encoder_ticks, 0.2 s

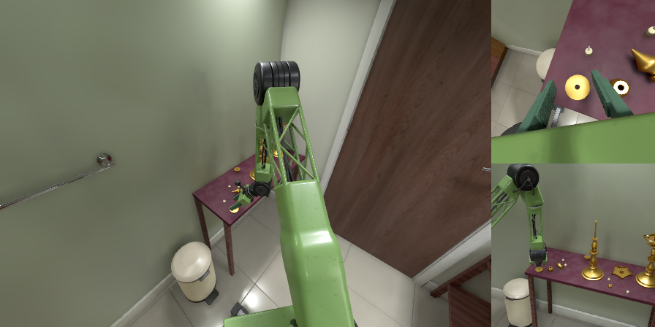R joints -1 46 134 -68 -41 0, 692 153 751, 24 61 -75, 93 -37 0, 63. Torso joints 566. Base. Head -9 35. Camera 27 182 1504, 81 -12 -58, -15 -99 0
2041,2571,3573,1275,1582,2048,63,566,0,0,2048,1950,2452

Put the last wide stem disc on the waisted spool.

2041,2580,3573,1284,1578,2035,63,566,0,0,2048,1952,2452
